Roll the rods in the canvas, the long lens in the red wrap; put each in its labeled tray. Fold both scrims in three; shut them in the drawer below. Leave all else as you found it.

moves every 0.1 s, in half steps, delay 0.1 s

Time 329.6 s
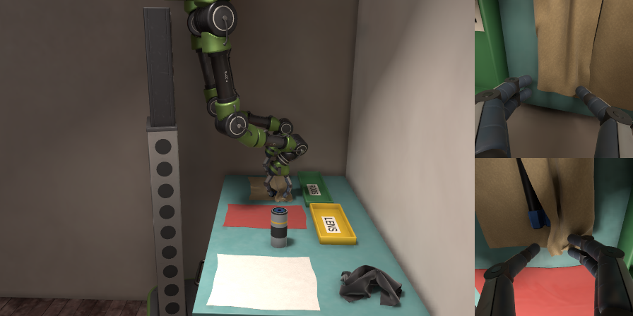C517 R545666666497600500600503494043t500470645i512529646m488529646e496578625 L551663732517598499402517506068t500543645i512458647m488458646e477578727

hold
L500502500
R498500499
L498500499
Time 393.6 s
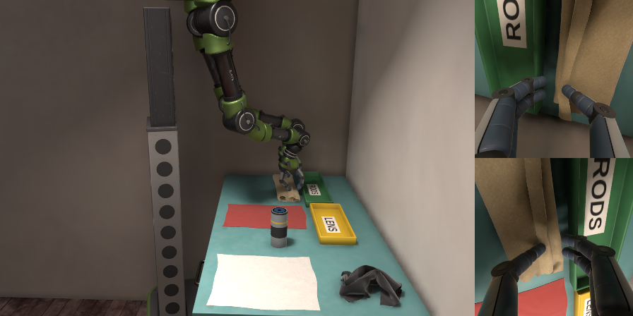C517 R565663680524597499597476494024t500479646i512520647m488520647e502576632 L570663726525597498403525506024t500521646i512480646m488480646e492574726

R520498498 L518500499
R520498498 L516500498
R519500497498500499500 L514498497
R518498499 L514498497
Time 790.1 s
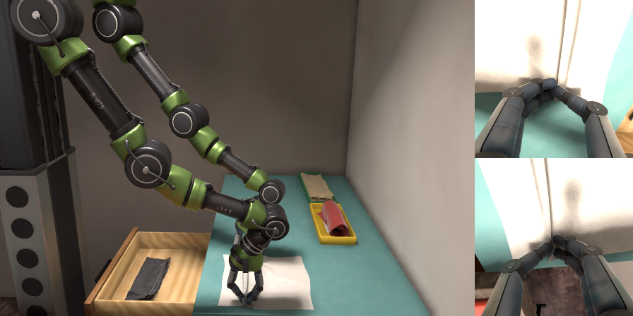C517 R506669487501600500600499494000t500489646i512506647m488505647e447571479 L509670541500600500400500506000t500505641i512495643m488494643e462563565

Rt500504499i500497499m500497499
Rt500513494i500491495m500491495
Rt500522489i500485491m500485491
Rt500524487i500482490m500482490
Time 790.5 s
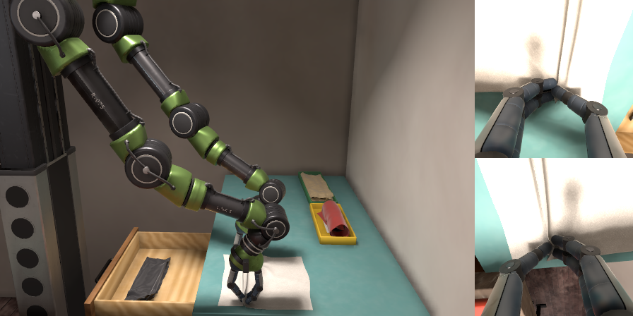C517 R506669487501600500600499494000t500490645i512504646m488503646e447571479 L509670541500600500400500506000t500505641i512495643m488495643e462563565

hold
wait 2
L496496502t500490495i500508496m500508496
L496492502t500501500i500498500m500498500
L494488502t500514504i500486503m500487503
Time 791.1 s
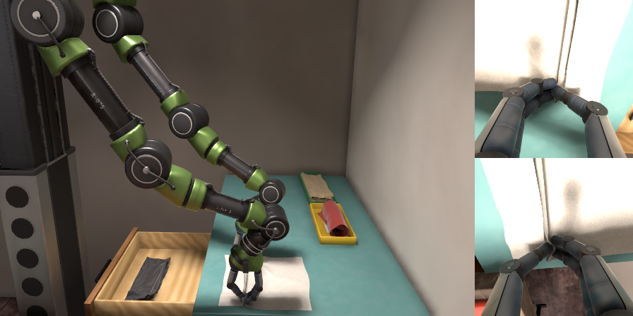C517 R506669487501600500600499494000t500490644i512504646m488503646e447571480 L509670541500600500400500506000t500505641i512494644m488494644e461564565

L494486502t500519505i500483503m500483503
L492484502t500519504i500484502m500485502
L492484500t500509502i500491501m500492501
L490486501t500503500i500497500
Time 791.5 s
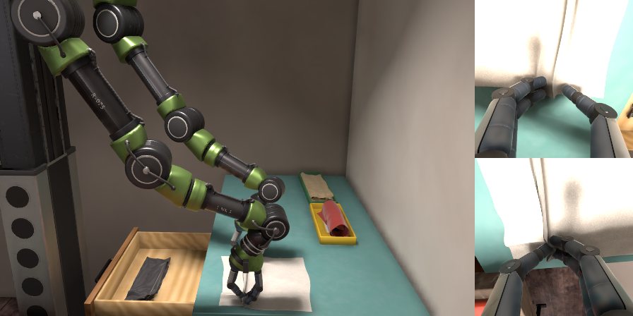C517 R506669487501600500600499494000t500490644i512502646m488503646e447572479 L509668541500600500400500506030t500524646i512477647m488478646e457567567

L490488501
L492492500
L494494500
hold
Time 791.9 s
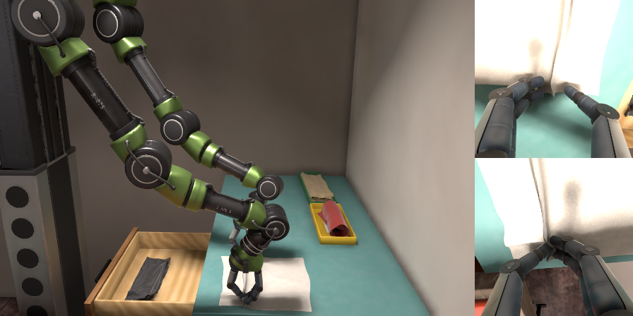C517 R506669487501600500600499494000t500490644i512502646m488503646e447572479 L508666541500600500400500506030t500524645i512477647m488477647e454569567

hold
hold
L500502500
L502504500t500495499i500504499m500504499
L502510498t500498500i500502500m500502500
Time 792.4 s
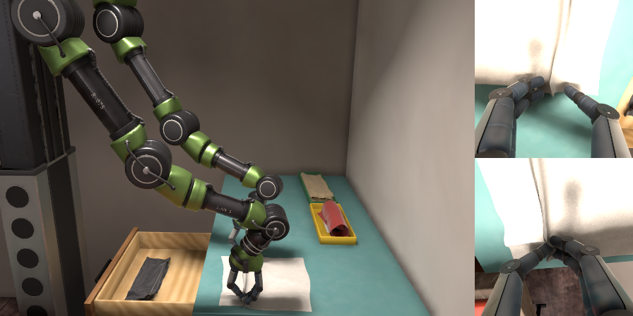C517 R506669487501600500600499494000t500490644i512502646m488503646e447572479 L508666541500600500400500506029t500524645i512478646m488478646e454569567

L502512498498500498500t500494499i500505499m500505499
L502512496t500501500i500499500m500499500
L502508498t500501501i500499501m500499501
Lt500502501m500498501
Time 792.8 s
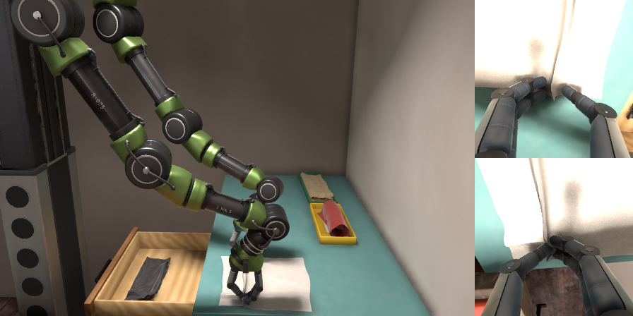C517 R506669487501600500600499494000t500490644i512502646m488503646e447572479 L508669540501600499400501506025t500521645i512479646m488480646e457567567

hold
L498500500
hold
hold
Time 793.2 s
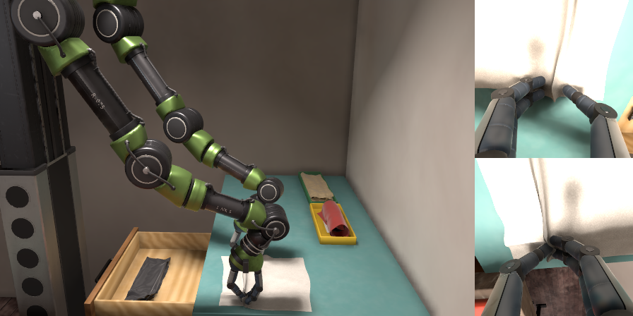C517 R506669487501600500600499494000t500490644i512502646m488503646e447572479 L508669540501600499400501506026t500522646i512479647m488479647e457567566

hold
Lt500495500i500506500m500506500
L498500500
Lt500495500i500506500m500506500
L498502500t500495500i500506500m500506500
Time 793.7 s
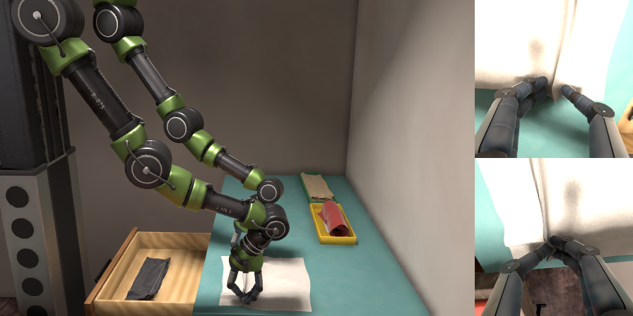C517 R506669487501600500600499494000t500490644i512502646m488503646e447572479 L508669540501600499400501506017t500518646i512484647m488484647e457567566

Lt500495500i500506500m500506500
Lt500495500i500506500m500506500
L498500502t500495500i500507500m500506500
Lt500495500i500507499m500506499
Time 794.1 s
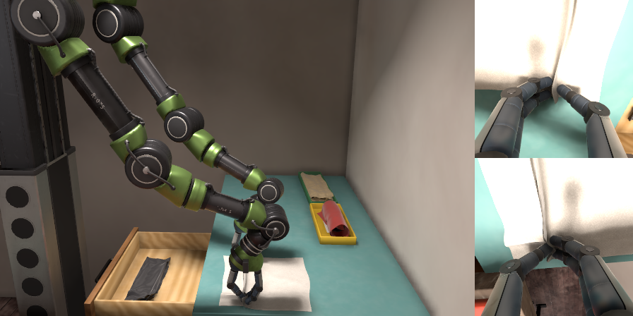C517 R506669487501600500600499494000t500490644i512502646m488503646e447571480 L509669540501600499400501506004t500512645i512490647m488490647e458566566

Lt500495500i500507499m500506499
Lt500495500i500506500m500506500
Lt500499500i500506500
L498502500i500506499m500506499
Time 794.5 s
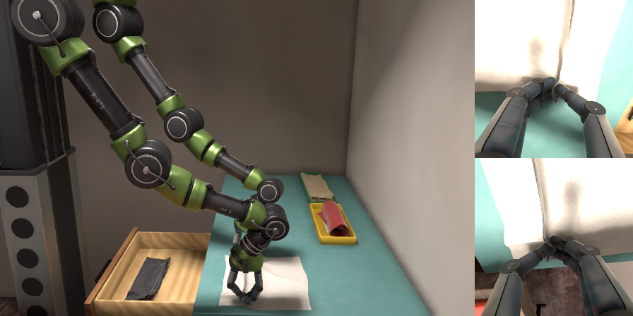C517 R506669487501600500600499494000t500490644i512502646m488503646e447571480 L509669540501600499400501506000t500510647i512494648m488494648e458566566

Lt500489495i500509495m500508496
L496502500t500480490i500515492m500514492
Lt500474485i500520488m500519489
Li500520489
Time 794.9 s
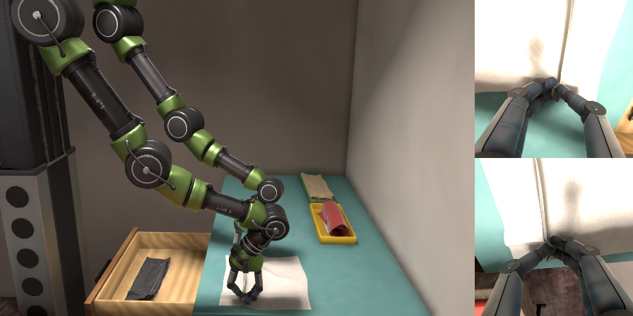C517 R506669487501600500600499494000t500490644i512502646m488503646e447571480 L509669540501600499400501506000t500509646i512496647m488496647e458566566

Lt500475486
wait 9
L496502502
hold
hold
hold
R496498500500500496500 L498496502502500498500
R496490500500500494500 L498488502502500494500
R496474500499500486500 L498470500501500486500
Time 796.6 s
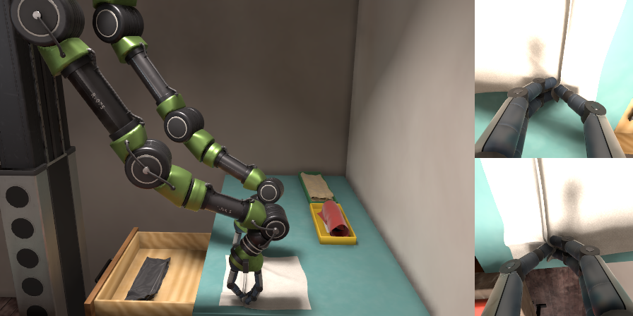C517 R506669487502600500600498494000t500490644i512502646m488503646e445573479 L509669540502600500400502506000t500509645i512496647m488496647e456567567

R496456500499500480500 L494454500499500480500
R492440500497500474500 L492440502499500474500
R492432500496500472500 L492432502498500470500
R492424500496500468500 L494426502498500466500
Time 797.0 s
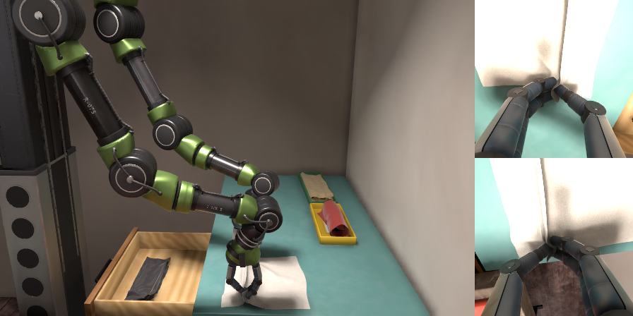C517 R506662487513599499599487494000t500491644i512502646m488503646e431579479 L509662540513599499401513506000t500509645i512496647m488496647e441576572

R494420500498500464500 L496420500498500464500
R494416500498500462500 L494414500498500462500
R496412500498500460500 L494412500498500462500
R494412500498500462500 L494412502498500462500
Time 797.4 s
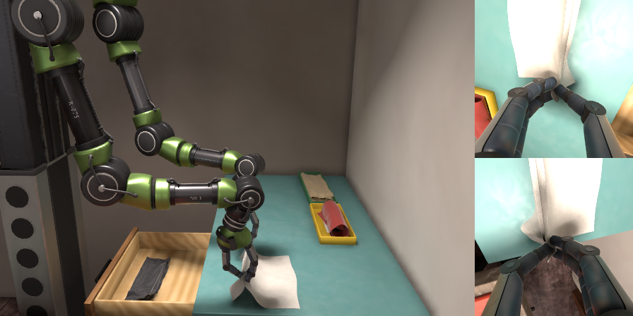C517 R505649487533594498594467494000t500491644i512502646m488503646e416583477 L509648540533594498406533506000t500509645i512495647m488496647e427581577

R494414500498500464500 L494414500498500464500
R494416500498500464500 L496416502498500464500
R496416500498500464500 L496416500498500466500
R496416500498500466500 L496416500498500466500
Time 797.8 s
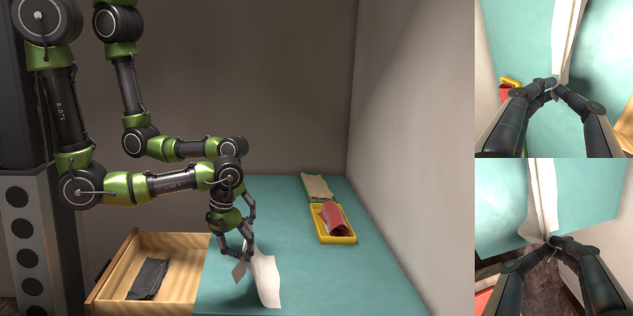C517 R505634487552585497585448495000t500491644i512502646m488503646e404584476 L508634540552585497415552505000t500509645i512495647m488496647e417583581

R496418500498500466500 L496420500498498466500
R496432500498500472500 L496434500498500472500
R496450500499500478500 L496450502499500478500
R498472500 L498470502
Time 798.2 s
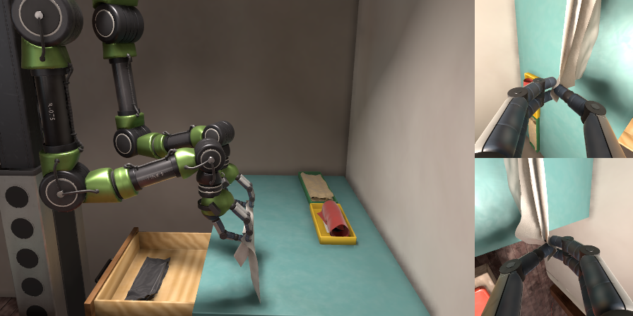C517 R505621487567574496574433495000t500491644i512502646m488503646e396584475 L508621540566575496425566504000t500509645i512495647m488496647e410584584

hold
hold
hold
hold
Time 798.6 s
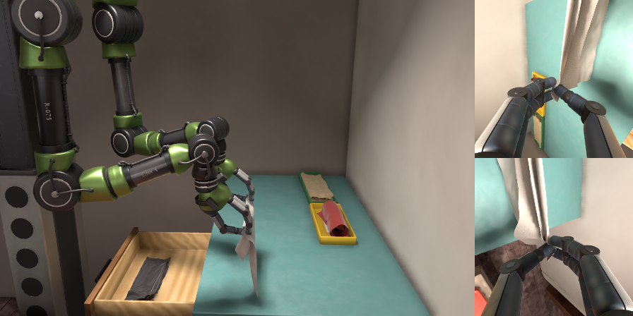C517 R505619487569572496572431496000t500491644i512502646m488503646e396584475 L508618540569572496428569504000t500509645i512495647m488496647e410584584

hold
hold
hold
hold
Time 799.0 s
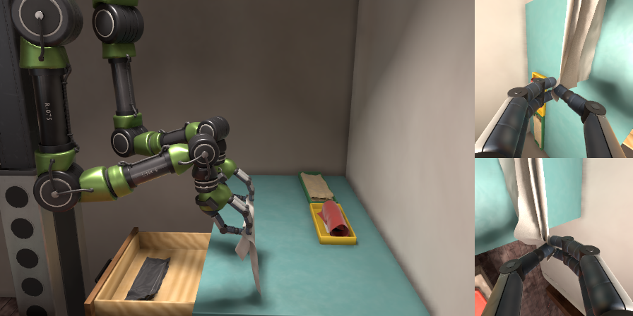C517 R505619487569572496572431496000t500491644i512502646m488503646e395584475 L508618540569572496428569504000t500509645i512495647m488496647e410584584

L498500500
hold
hold
hold
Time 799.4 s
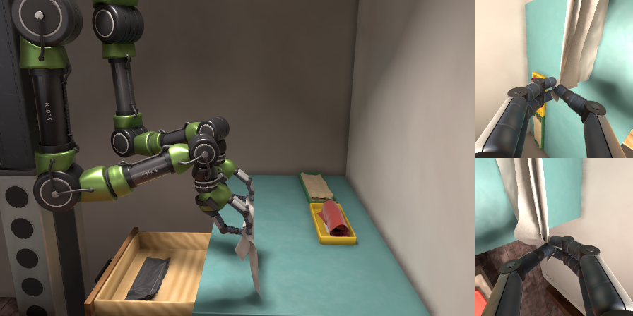C517 R505619487569572496572431496000t500491644i512502646m488503646e395584475 L508618540569572496428569504000t500508645i512495647m488496647e410584584

hold
hold
hold
L498500502
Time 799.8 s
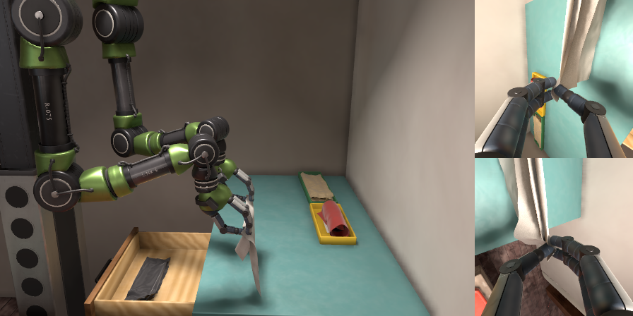C517 R505619487569572496572431496000t500491644i512502646m488503646e395584475 L508618540569572496428569504000t500508645i512495647m488496647e409584584

hold
hold
hold
hold
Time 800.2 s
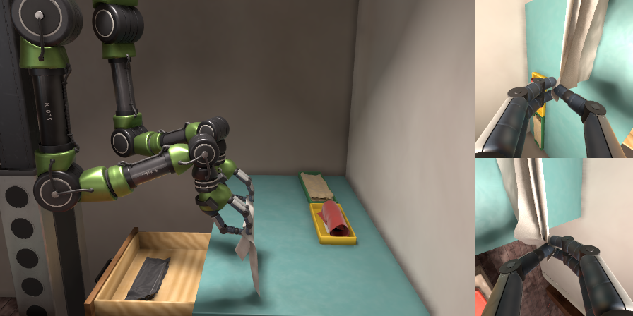C517 R505619487569572496572431496000t500491644i512502646m488503646e395584475 L508619541569572496428569504000t500509645i512495647m488496647e409584584

hold
hold
hold
B499501500
B494505500
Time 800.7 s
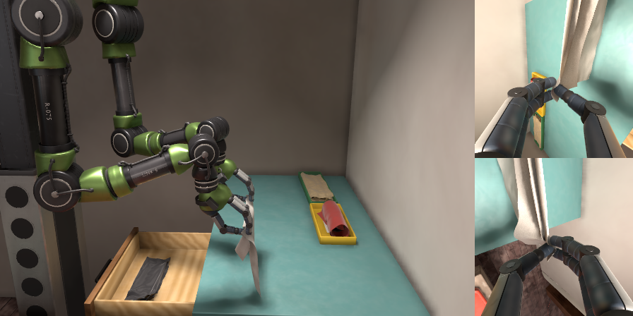C517 R505619487569572496572431495000t500491644i512502646m488503646e395584475 L508619541569572496428569504000t500509645i512495647m488496647e409584585

B484513500
B474522500
L488494509500500498500 B464530500
B457536500
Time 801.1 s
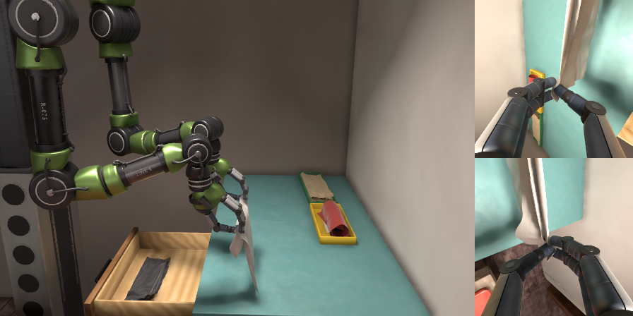C517 R496619495569572496572431495000t500491644i512502646m488503646e385584484 L499619549569572496428569505000t500508645i512495647m488496647e399584594

B452540500
B451542500
B452541499
B456537499
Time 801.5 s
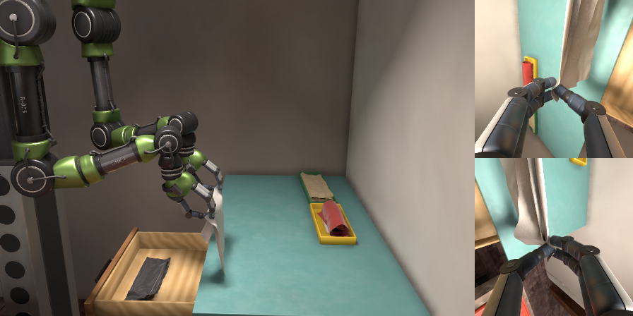C517 R476618514569572496572430496000t500491644i512502646m488503646e367584502 L479618568569572496428569505000t500508645i512495647m488496647e380584612

B461532500
B469526500
R500500494500500500500 B479518500
B489509500
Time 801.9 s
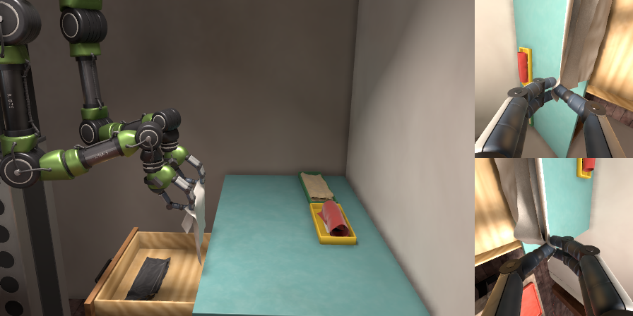C517 R462618526570572496572430496000t500491644i512502646m488503646e354584514 L466618580569572496428570504000t500508645i512495647m488496647e368584624

hold
hold
hold
hold
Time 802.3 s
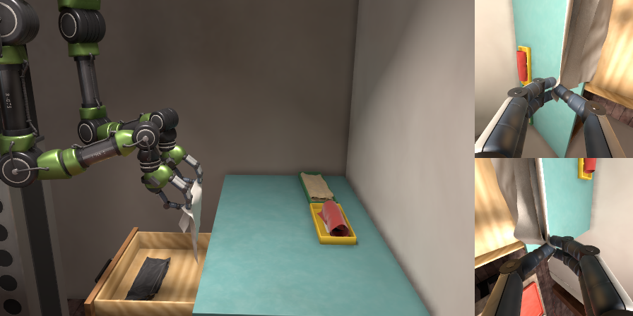C517 R463619526569572496572431495000t500491644i512502646m488503646e353584515 L466619580569572496428569505000t500508645i512495647m488496647e367584624

R494496504
hold
hold
hold
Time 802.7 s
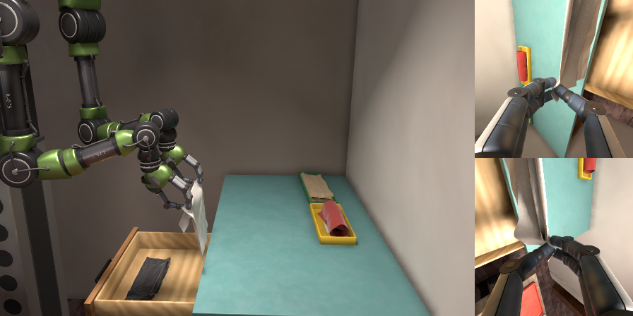C517 R462618527569572496572430496000t500491644i512502646m488503646e353584515 L465618580569572496428569505000t500508645i512495647m488496647e367584624

hold
hold
hold
hold
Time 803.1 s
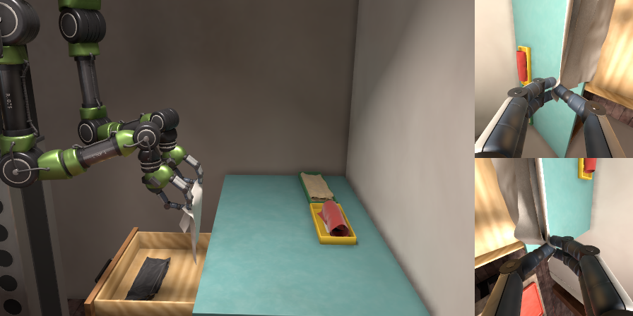C517 R463619526569572496572431496000t500491644i512502646m488503646e353584515 L466618580569572496428569505000t500508645i512495647m488496647e367584624

hold
hold
R498502500 L500502500
R500514500e502516500 L500514500e502516500
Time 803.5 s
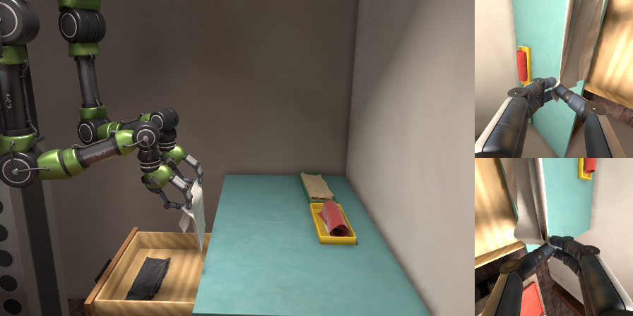C517 R462619526569572496572431496000t500491644i512502646m488503646e353584515 L466618580569572496428569505000t500508645i512495647m488496647e367584624

R500532500e502534500 L500532500e502534500
R498552500e500550500 L498552500e500550500
R498562500e498554500 L498562500e498554500
R498562500e498554500 L498560502e498554500
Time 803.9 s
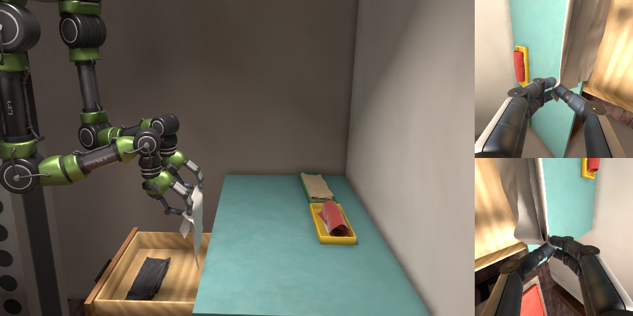C517 R463626526569572496572431496000t500491644i512502646m488503646e353590515 L466626580569572496428569505000t500508645i512495647m488496647e367590624

R498558500e500554500 L498558502e498554500
R498552500e500554500 L498552502e500554500
R498540500e502554500 L496542500e502554498
R498524500e502538500 L498524500e502538498
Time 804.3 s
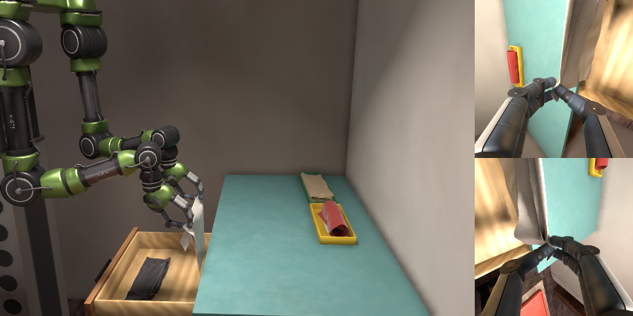C517 R463635526569572496572431496000t500491644i512502646m488503646e353599515 L466635580569572496428569505000t500508645i512495647m488496647e367599624

hold
hold
hold
hold
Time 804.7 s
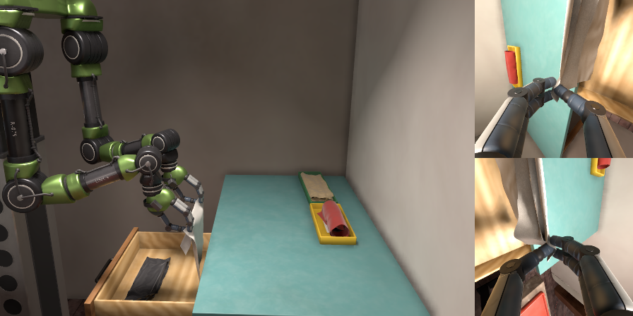C517 R463637526569572496572431496000t500491644i512502646m488503646e353602515 L466636580569572496428569505000t500508645i512495647m488496647e367602624

hold
hold
hold
R500508500500500502500 L500510502500500502500
R502520500500500504500 L502522502500500504500
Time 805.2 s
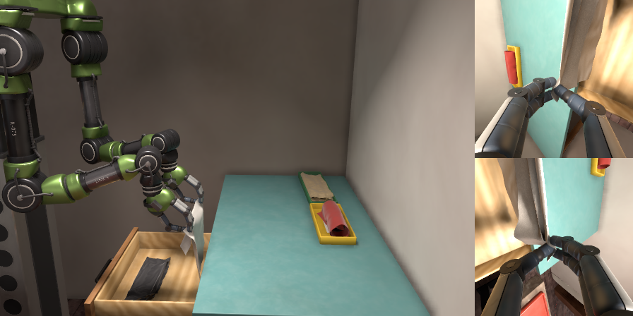C517 R463637526569572496572431496000t500491644i512502646m488503646e353602515 L466637580569572496428569505000t500508645i512495647m488496647e367602624

R506538500500500508500 L506540502500500506500
R508552502501500510500 L506552502501500510500
R506558502501500512500 L506558502501500512500
R504556502501500512500 L504556502501500512500
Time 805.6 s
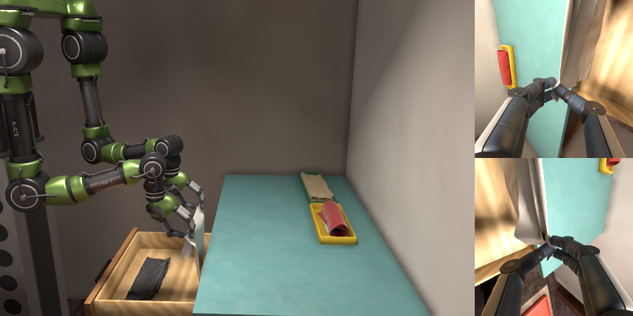C517 R464645527565576496576435495000t500491644i512502646m488503646e356602515 L467645580565576496424565505000t500509645i512495647m488496647e369602623

R500550500501500512500 L500548502501500512500
R496542500501500512500 L496542502499500512500
R490534501501500512500 L490536503499500512500
R484528501501500510500 L484530501501500510500
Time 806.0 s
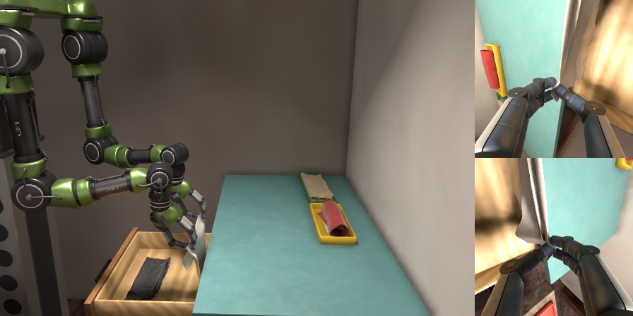C517 R464653527560580496580440495000t500491644i512502646m488503646e359602516 L467653581560580496420560505000t500509645i512495647m488496647e371602622

R476522501500500508500 L476522501500500508500
R466518502 L468516502
R458512502500500504500 L460512502500500504500
R452510503500500504500 L454510503500500504500
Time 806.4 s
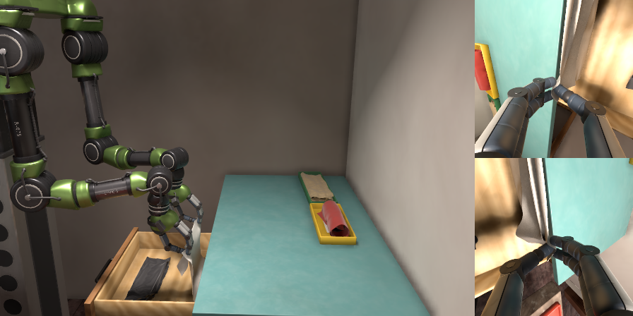C517 R459656527557582496582443495000t500491644i512502646m488503646e356602515 L462656581557582497418557505000t500509645i512495647m488496647e369602623

R452508503500500504500 L452508505500500504500
R452508503500500504500 L452510505500500504500
R454508503500500504500 L452510505500500504500
R456508502500500506500 L454510503500500506500
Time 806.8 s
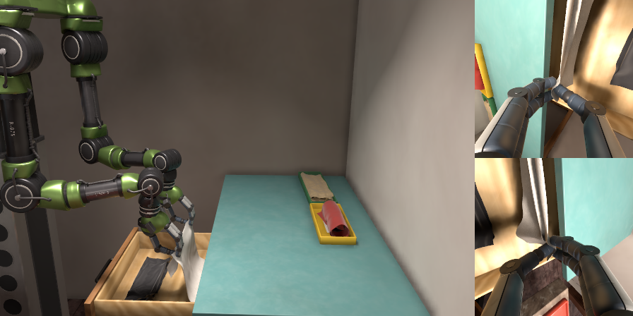C517 R451658527555584496584445495000t500491644i512502646m488503646e350602514 L455658581555584497417555505000t500509645i512495647m488496647e364602626

R456510502500500506500 L456510504500500506500
R458512502500500506500 L458512502500500506500
R458516502500500506500 L458516502500500506500
R460520502500500508500 L458520502500500508500
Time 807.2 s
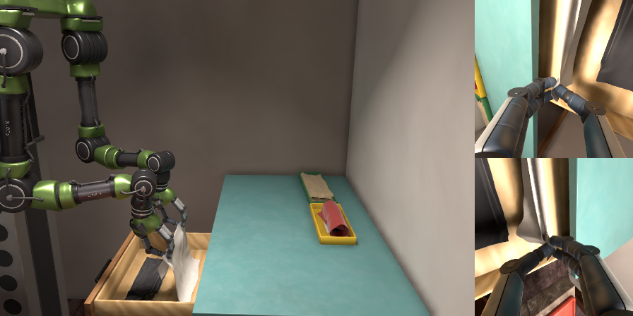C517 R444660528552586497585448495000t500491644i512502646m488503646e345601513 L447660582552586497415552505000t500509645i512495647m488496647e360602628

R460524502500500508500 L460524504500500508500
R464526502500500508500 L462526504500500508500
R468524502 L470524504500500506500
R478518501500500504500 L478518501
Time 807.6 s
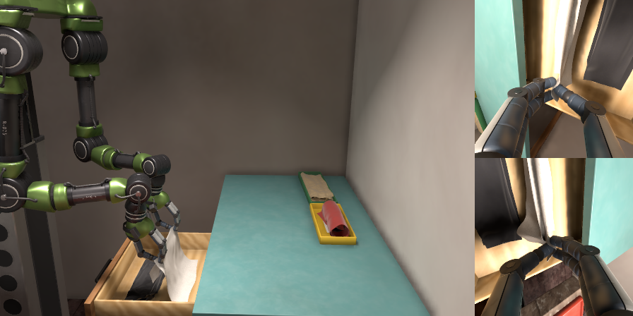C517 R438664528548588497588452494000t500491644i512502646m488503646e342601513 L441664582548588497412548505000t500509645i512495647m488496647e358602630

hold
L492504500
hold
hold
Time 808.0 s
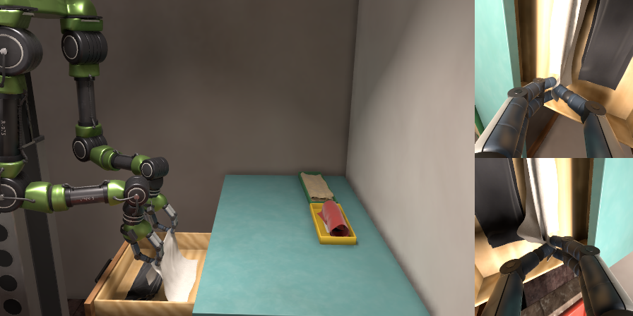C517 R437666528547588497588453494000t500491644i512502646m488503646e342600512 L440666582547588497412547505000t500509645i512495647m488496647e357602631

hold
R492504500500498502500 L494504500500500502500
R486510501500498504500 L488508501500500506500
R478518501500500508500 L482518501500502508500
R476524501501500510500 L476526503501502512500
R476528501501500512500 L478530503501500514500
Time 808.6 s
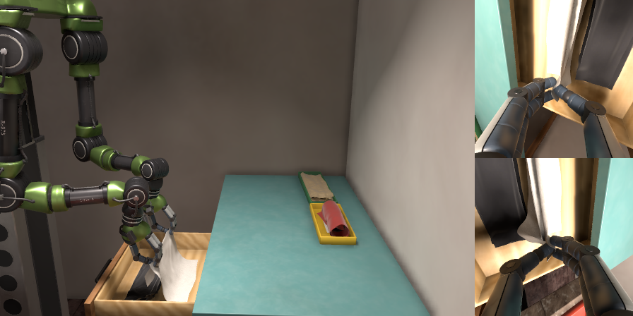C517 R435668528544590497589455495000t500491644i512502646m488503646e341600512 L438668582544590497411545506000t500509645i512495647m488496647e358602630

R480530501501500514500 L480530503501500514500
R486530501501500514500 L486528501501500514500
R490528501503500514500 L492528500501500514500
R496526500503500514500 L498526500501500514500
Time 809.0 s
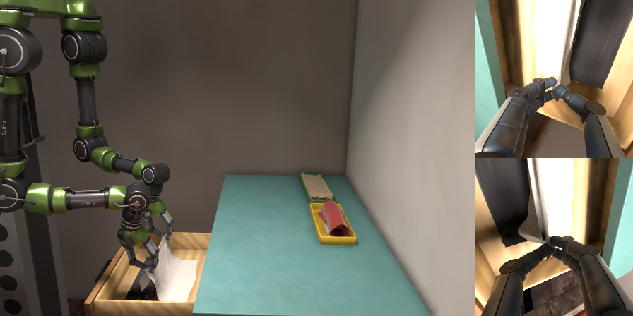C517 R431673529537593498593463495000t500491644i512502646m488503646e344601513 L435673582537593498407537506000t500509645i512495647m488496647e359602629

R500526500501500516500 L502526500501500516500
R510526499501500516500 L512524499501500516500
R520522499501500518500 L522522499501500518500
R530520496501500518500 L528520498501500518500
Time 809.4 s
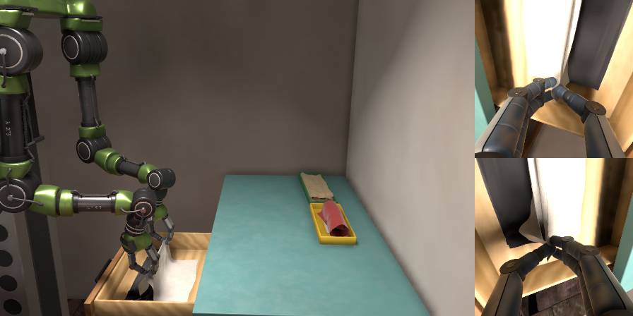C517 R432678529529596499596471494000t500491644i512502646m488503646e351602514 L436678582528596498404529506000t500509645i512495647m488496647e365602625

R534520496501500518500 L532520500501500518500
R534520498501500518500 L532520498501500516500
R530520498501500516500 L532520500501500516500
R528520498501500514500 L530520498501500514500
